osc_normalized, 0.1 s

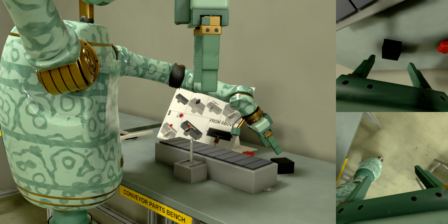R 322 -498 390, 0 0 -100, 0 -100 0, 110. L 645 232 90, 57 11 -82, -16 99 2, 82. Base. Camera 260 -1065 442, 2 98 -18, 100 -2 2

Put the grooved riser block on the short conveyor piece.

[0.000, 0.000, 0.000, 0.000, 0.000, 0.000, -1.00, 0.007, -0.008, -0.016, -0.004, -0.009, 0.015, -0.49, 0.000, 0.000, 0.000]
